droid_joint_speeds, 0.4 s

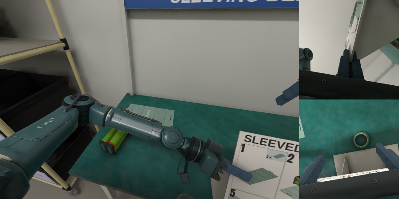R joints 119 67 -87 115 -84 97 -132, 434 -300 1097, 38 0 -92, 0 -100 0, 110. L joints 75 19 -100 109 132 -7 149, 315 -185 926, -14 -97 -21, 86 -2 -50, 3. Torso joints 332. Base. Head 15 36. Camera 114 22 1276, 78 20 -59, 25 -97 0

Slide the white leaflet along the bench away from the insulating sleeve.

[0.00, 0.00, 0.00, 0.00, 0.00, 0.00, 0.00, 0.00, 0.06, -0.65, -0.05, -0.55, 0.05, 0.11, 0.12, 1.00, 0.000, 0.000, 0.000, 0.000, 0.00, 0.00]
